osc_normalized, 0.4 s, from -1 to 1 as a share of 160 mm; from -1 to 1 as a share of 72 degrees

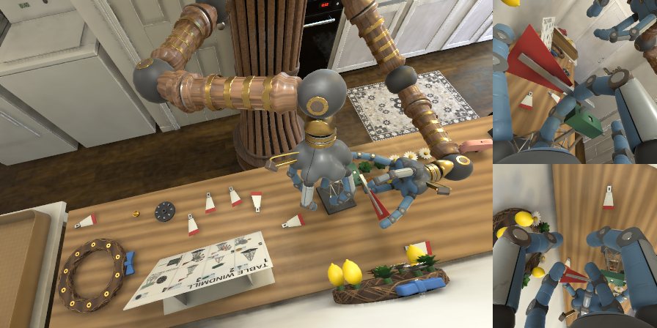R 818 -91 1185, 32 6 -94, -69 70 -19, 56, tips 0 -38 179, 37 0 179, 0 37 178, -37 0 179. L 798 91 1073, -1 -100 1, 0 1 100, 3, tips 0 11 162, 117 0 177, 0 -12 162, -115 0 177. Base. Camera 989 -268 1754, -47 2 -88, 20 98 -9

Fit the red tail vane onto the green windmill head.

[0.000, 0.000, 0.000, 0.000, 0.000, 0.000, 0.43, 0.000, 0.000, 0.000, 0.000, 0.000, 0.000, 0.000, 0.000, 0.000, 0.000, 0.000, 0.000, -0.001, -0.001, -0.028, 0.000, 0.000, 0.000, 1.00, 0.000, 0.000, 0.000, 0.000, 0.000, 0.000, 0.000, 0.000, 0.000, 0.000, 0.000, 0.000, 0.000, 0.000, 0.000]
